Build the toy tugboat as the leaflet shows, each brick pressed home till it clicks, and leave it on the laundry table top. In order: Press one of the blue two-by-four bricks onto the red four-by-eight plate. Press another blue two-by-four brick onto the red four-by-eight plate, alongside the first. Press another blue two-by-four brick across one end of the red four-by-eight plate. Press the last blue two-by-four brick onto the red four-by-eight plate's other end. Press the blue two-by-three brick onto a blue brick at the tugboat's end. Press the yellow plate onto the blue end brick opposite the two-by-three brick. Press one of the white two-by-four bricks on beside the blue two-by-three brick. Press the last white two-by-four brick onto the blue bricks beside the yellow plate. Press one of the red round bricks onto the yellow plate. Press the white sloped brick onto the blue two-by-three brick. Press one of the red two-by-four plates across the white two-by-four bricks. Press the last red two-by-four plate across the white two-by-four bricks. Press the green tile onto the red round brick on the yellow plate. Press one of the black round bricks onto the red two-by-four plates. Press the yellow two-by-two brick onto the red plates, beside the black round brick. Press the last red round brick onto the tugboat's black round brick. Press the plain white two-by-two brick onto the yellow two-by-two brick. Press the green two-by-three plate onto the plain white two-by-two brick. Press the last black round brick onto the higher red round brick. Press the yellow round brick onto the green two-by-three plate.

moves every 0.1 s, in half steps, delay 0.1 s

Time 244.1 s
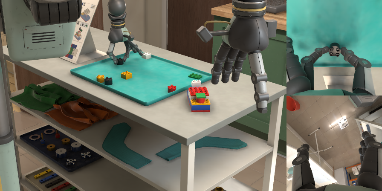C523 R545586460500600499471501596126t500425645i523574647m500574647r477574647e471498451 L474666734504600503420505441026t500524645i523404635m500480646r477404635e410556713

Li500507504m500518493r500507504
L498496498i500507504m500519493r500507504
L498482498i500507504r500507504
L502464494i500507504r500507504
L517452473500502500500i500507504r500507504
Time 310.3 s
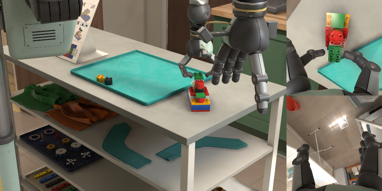C523 R545587459500600500471501596126t500425645i523574647m500574647r477574647e471497450 L547648634505600502400505498041t500530629i523400631m500471631r477397629e488549672

L498464502498500504500e502476494
L498460502498500506500e505478488
L496468502498500506500e505478488
L496482502498500504500e505484488
L498492502498500502500
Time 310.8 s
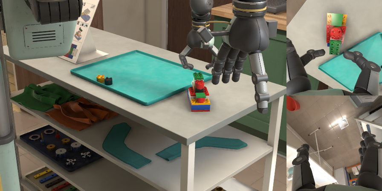C523 R545587459500600500471501596126t500425645i523574647m500574647r477574647e471497450 L547640634501600501400501498041t500530629i523400631m500471631r477397629e488542671

L498496502
hold
hold
Lt500492505i500496496m500507504r500499499
Lt500486506
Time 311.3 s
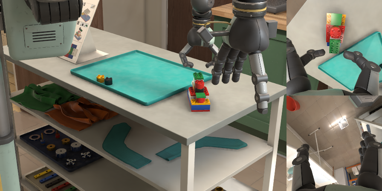C523 R545587459500600500471501596126t500425645i523574647m500574647r477574647e471497450 L547640634500600500400500498039t500529630i523399631m500472632r477397629e488542671

Lt500486506m500507504
Lt500484503i500496496m500508503r500499498
Lt500482500m500508503
Lm500508502r500498498
Lt500491500m500508502r500496496
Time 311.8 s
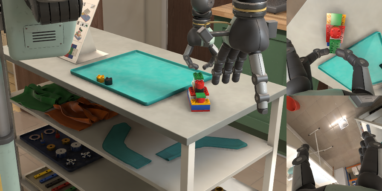C523 R545587459500600500471501596126t500425645i523574647m500574647r477574647e471497450 L547640634500600500400500498005t500507636i523398630m500484638r477400631e488542671

Lt500496501m500508502
Lt500499502m500508502
Lt500501503m500508502
Lt500501503m500506502
Lt500502503m500503502
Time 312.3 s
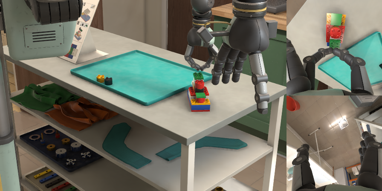C523 R545587459500600500471501596126t500425645i523574647m500574647r477574647e471497450 L547640634500600500400500498000t500506640i523398630m500491643r477399630e488542671

Lt500503504m500500503
L496500502t500505504m500499503
L496504502m500499502
L496506502
L498504502
L498504500500502500500
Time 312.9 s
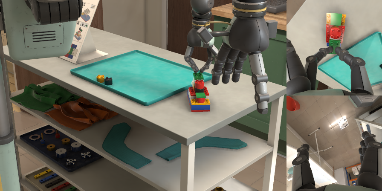C523 R545587459500600500471501596126t500425645i523574647m500574647r477574647e471497450 L547641634500600500400500498003t500511645i523398630m500490647r477399630e488543671

L496504500
L496506502498500500500
L496510502
L496518502
L496524500
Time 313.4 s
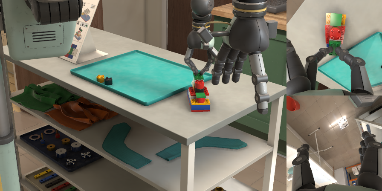C523 R545587459500600500471501596126t500425645i523574647m500574647r477574647e471497450 L547643634500600500400500499003t500511645i523398630m500491646r477399630e488544671

L496530500
L496534500t500501501m500499501
Lt500501502
L496530500t500502503m500498502
L494516500t500502504m500498503
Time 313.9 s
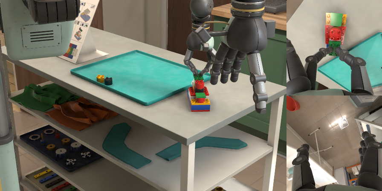C523 R545586459501600500471501596126t500425645i523574647m500574647r477574647e472497450 L547644634501600500400501498002t500511644i523398630m500491646r477399630e489545670

L492500500
L492488500
L492476500500500500500t500502499m500500499
L494470500m500501498
L494474500
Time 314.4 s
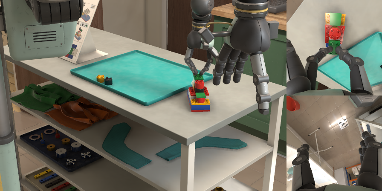C523 R546587460500600500471501596126t500425645i523574647m500574647r477574647e471497450 L546641634500600500400500499004t500512646i523398630m500490647r477399630e488543671

Lt500500499
L498496502
hold
hold
Li500496496
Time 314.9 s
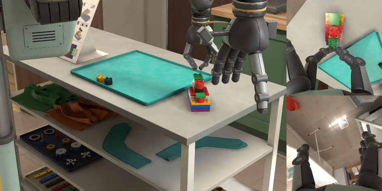C523 R545587459500600500471501596126t500425645i523574647m500574647r477574647e471497450 L546638634500600500400500499003t500512645i523398630m500491646r477399630e487542672

Lt500509504i500497497m500490504
Lt500526506m500470506
Lt500551504i500499499m500449503r500497497
Lt500552499m500447497
Lt500542494m500462494r500498498
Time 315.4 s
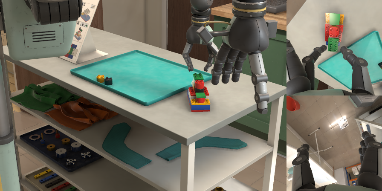C523 R545587459500600500471501596126t500425645i523574647m500574647r477574647e471497450 L546638634500600500400500499071t500543652i523398630m500454653r477399630e487542672

Lt500525493
hold
hold
L484496509500502500500t500501499i500499499m500501500r500498498
L469494517500504500500t500496500m500505500e485490521
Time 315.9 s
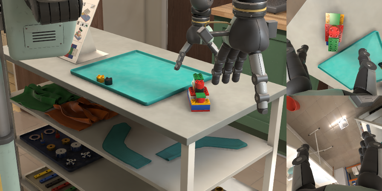C523 R545587459500600500471501596126t500425645i523574647m500574647r477574647e471497450 L546638634500600500400500499126t500575645i523398630m500426647r477399631e487542673

L449500526500514500500t500493500m500508500e472492539
L434508535498526498500t500490499i500499499m500510499r500498498e460494552
L432512535498532498500t500490499m500510499
L437512533500536500500t500491499m500510499
L441512531500536500500t500493500m500510500
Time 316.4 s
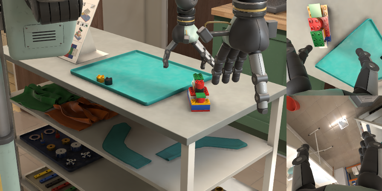C523 R545586460500600500471501596126t500425645i523574647m500574647r477574647e471497450 L531640642501600500402501519105t500563645i523399631m500440647r477400631e476540685

L441512531498538500500t500494500m500511500
L441512531498538500500t500494500m500511500
L439512533500536498500t500493500m500512500
L437514533500536498500t500492500m500512500
L439514533498536500500t500491500m500512500
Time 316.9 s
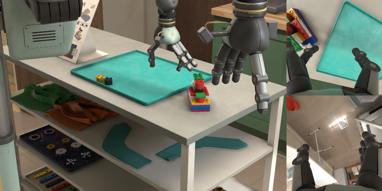C523 R545587459500600500471500596126t500425645i523574647m500574647r477574647e471497450 L516644650502600499415502552080t500554645i523399631m500456646r477400632e464541697

L441512531498536500500t500491500m500512500e453500530
L441512531498536500500t500491499m500506500e449500530
L441512531498538500500t500491500m500505500e449504528
L439514531500538500500t500491500m500504500e443510531
L439514531500536498500t500490500e439524529
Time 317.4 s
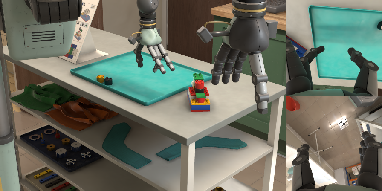C523 R545586460500600500471501596126t500425645i523574647m500574647r477574647e471497450 L500647659502600497438503578056t500542645i523399631m500469647r477400632e449542705

L441514533498536500500t500489500e437526527
L441512533498536500500t500496500i500499499m500507499r500498498e439518521
L441512531498538500500t500487497i500501501m500522493r500501500
L441512529498538500500t500498500i500498498m500499500r500497497
L441512531500536500500t500498500r500497498e431526515
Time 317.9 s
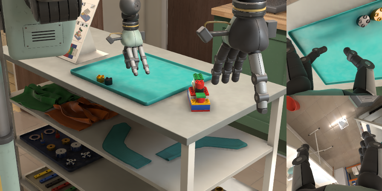C523 R545587460500600500471501596126t500425645i523574647m500574647r477574647e472497450 L484651667501600495469505595029t500529644i523400632m500483643r477402634e430547711

L439514531500536500500r500495495e428528511
L439516531498536500500i500497497m500495501
L439518531498532500500
L441522529500524500500
L457524520500514500500
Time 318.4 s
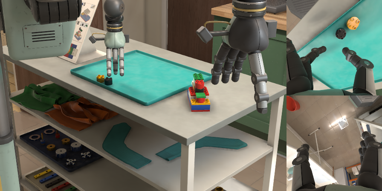C523 R545586460500600500471501596126t500425645i523574647m500574647r477574647e472497450 L468656675500600494500506600040t500530645i523400631m500472646r477398629e410553713

L476520511
L490512506
hold
hold
hold
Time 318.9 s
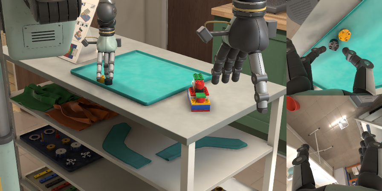C523 R545587460500600499471501596126t500425645i523574647m500574647r477574647e472497450 L464660678499600495504505600040t500530645i523400631m500472646r477398629e407554713

hold
hold
L500500498
L502500496
hold
hold
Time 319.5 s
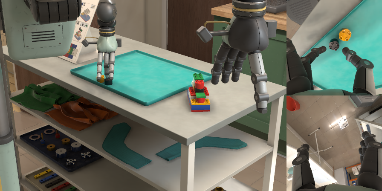C523 R545587460500600499471501596126t500425645i523574647m500574647r477574647e472497450 L464660678499600495503505600040t500530645i523400631m500472646r477398629e408554713

hold
L496510500
L498524500500500498500
L498526502
L498520500
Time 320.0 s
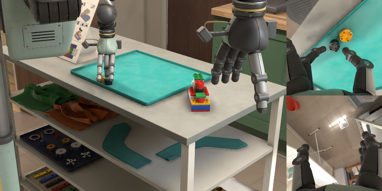C523 R545587460500600499471501596126t500425645i523574647m500574647r477574647e472497450 L464663678500600495503505600040t500530645i523400631m500472646r477398629e409555713

L498516500
L498512500e504510498
L498506500
hold
hold
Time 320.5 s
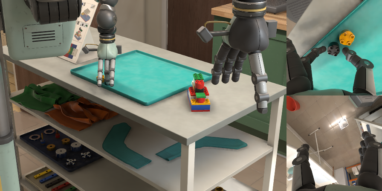C523 R545587460500600499471501596126t500425645i523574647m500574647r477574647e472497450 L464667678500600495503505600040t500530645i523400631m500472646r477398629e409557713

hold
Lt500497500i500498498m500503500
Lt500493500m500506500
Lt500495500m500504500
Lt500496500m500504500
Lt500496500m500504500
Lt500496500m500504500
Lt500498499m500504499
Lt500493498i500500499m500511496r500502502
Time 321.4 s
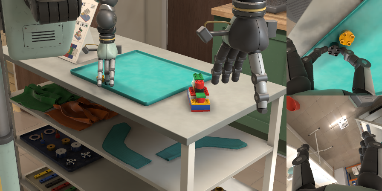C523 R545587460500600499471501596126t500425645i523574647m500574647r477574647e472497450 L464667678500600495503505600028t500524645i523400632m500477647r477398629e409557713

Lt500489496i500503502m500518493r500504504
Lt500488496i500505504m500519493r500506505
Lt500487496i500505504r500506505
Li500503502r500506505
Li500502502r500507505
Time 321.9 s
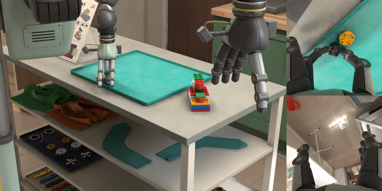C523 R545587460500600499471501596126t500425645i523574647m500574647r477574647e472497450 L464667678500600495503505600026t500523645i523409639m500479646r477404635e409557713

Li500502501r500507504
Li500502501r500507504
L500490498r500507504
L500472498r500507504
L514454491500504500500r500507504
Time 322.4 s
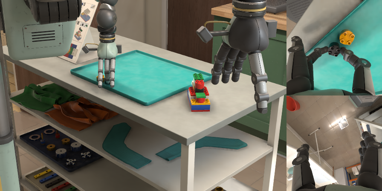C523 R545587460500600499471501596126t500425645i523574647m500574647r477574647e472497450 L465664678500600495503505600026t500523645i523416643m500479646r477415641e408556713

L539444474500510500500r500506503
L560446461500518500500r500505503
L570462457500528500500
L576474452500536500500
L576480450500538500500
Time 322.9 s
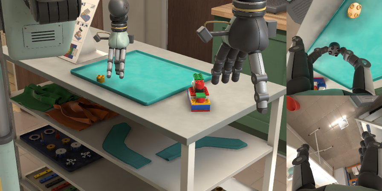C523 R545587460500600499471501596126t500425645i523574647m500574647r477574647e472497450 L480652668499600495524505597026t500523645i523416643m500479646r477422645e427552712

L574480452500538500500
L572482453500536500500e601482467
L574482452500536500500e596480463
L574480452500538500500e590480460
L572480453500538498500
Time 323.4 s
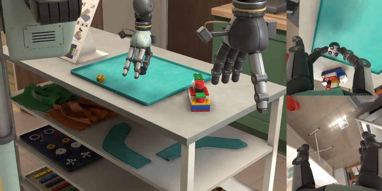C523 R545586460500600499471501596126t500425645i523574647m500574647r477574647e471497450 L501647655497600496556505582026t500523645i523416643m500479646r477422645e454548703

L574482452500536498500
L574482452500536500500
L574480452498538500500e573480440
L572482455498538498500e569464433
L574480454500538498500e567462427
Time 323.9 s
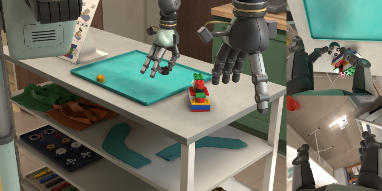C523 R545587460500600499471501596126t500425645i523574647m500574647r477574647e471497450 L522643641496600496582506557026t500523645i523416643m500479646r477422645e474542688

L572480455500536498500
L574482452500536498500
L572486455500532500500
L566490459500524500500
L551500468500514498500
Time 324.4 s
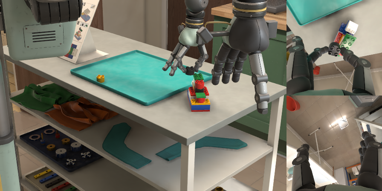C523 R545587459500600499471501596126t500425645i523574647m500574647r477574647e471497450 L542639629494600498595506530026t500523645i523416643m500479646r477422645e489538668

L527510483500506498500
L510512494
L500506500
hold
hold
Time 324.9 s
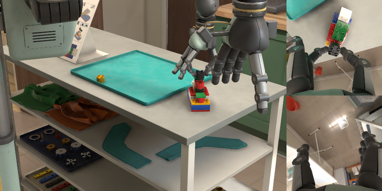C523 R545587460500600499471501596126t500425645i523574647m500574647r477574647e471497450 L547641626495600498596505527026t500523645i523416643m500479646r477422645e492540663

hold
hold
hold
L496498504
hold
hold
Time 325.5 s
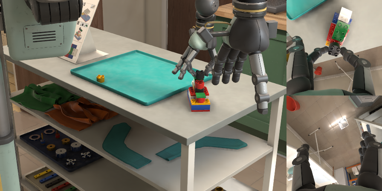C523 R545587459500600500471501596126t500425645i523574647m500574647r477574647e471497450 L547641626495600498596505527026t500523645i523416643m500479646r477422645e492540663

hold
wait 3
L498500500500498498500
L498502500
L498506500502498498500
L498510500
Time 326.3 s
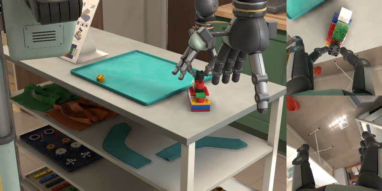C523 R545587459500600500471501596126t500425645i523574647m500574647r477574647e471497450 L547641626496600499596504528026t500523645i523416643m500479646r477422645e492540663

L496512500
L496512502
L498508502
L498508502
L496510502
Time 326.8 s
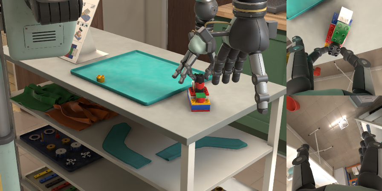C523 R545587459500600500471501596126t500425645i523574647m500574647r477574647e471497450 L547644626496600499596504529026t500523644i523416643m500479646r477422645e492542663

L496514502
L496514502
hold
L496504502
L496498502
